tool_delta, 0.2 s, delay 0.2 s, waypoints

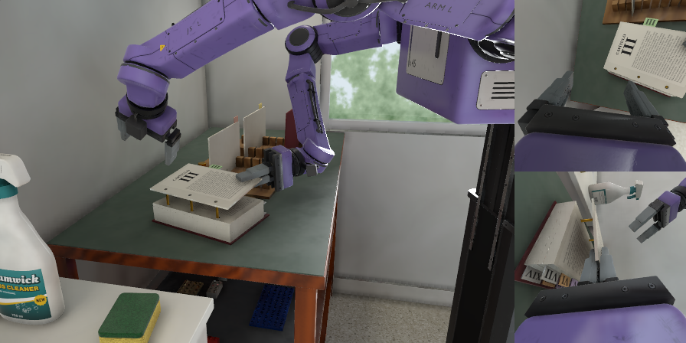R -37 337 887, -85 13 -50, -7 -99 -13, 8. L -223 227 810, -21 76 62, 87 44 -24, 94. Base. Camera 436, 0 34 94, 100 1 0

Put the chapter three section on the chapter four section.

R501479502504500499492 L500500501 B500500500
